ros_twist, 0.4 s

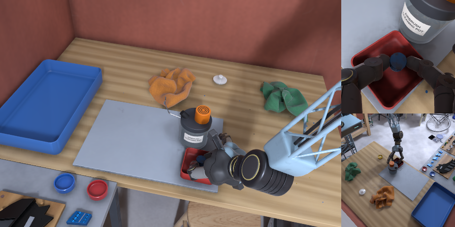R 714 195 43, 45 -55 -71, -70 -71 11, 23, tips 0 -25 175, 30 95 176, 0 22 177, -30 94 176. Camera 745 750 749, 10 -71 -69, -98 -19 6

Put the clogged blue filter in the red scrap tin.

twist: {linear: {x: 0.000, y: 0.000, z: 0.003}, angular: {x: 0.00, y: 0.00, z: 0.00}}
gripper: {position: 0.026}
thumb: {thumb_x: 0.000, thumb_y: -0.019, thumb_z: 0.005}
index: {index_x: 0.000, index_y: 0.000, index_z: 0.000}
middle: {middle_x: 0.000, middle_y: 0.025, middle_z: 0.006}
ring: {ring_x: 0.000, ring_y: 0.000, ring_z: 0.000}
